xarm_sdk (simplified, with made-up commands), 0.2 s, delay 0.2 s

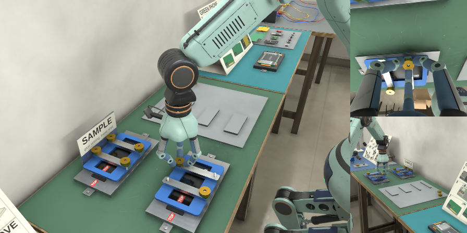R 395 323 53, 0 0 -100, -56 -83 1, 21, tips 0 -19 146, 16 9 146, -16 9 146. Base. Camera 137 805 554, 40 -73 -56, -88 -47 -2
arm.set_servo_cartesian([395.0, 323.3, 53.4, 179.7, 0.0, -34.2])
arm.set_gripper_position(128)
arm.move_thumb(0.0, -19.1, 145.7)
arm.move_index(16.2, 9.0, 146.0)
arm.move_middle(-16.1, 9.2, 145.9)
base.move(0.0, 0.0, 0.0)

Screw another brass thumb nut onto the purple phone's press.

arm.set_servo_cartesian([395.5, 322.8, 61.6, 179.7, 0.0, -34.1])
arm.set_gripper_position(180)
arm.move_thumb(0.0, -22.6, 145.9)
arm.move_index(19.7, 10.9, 146.2)
arm.move_middle(-19.7, 11.5, 146.1)
base.move(-0.1, -0.1, 0.0)
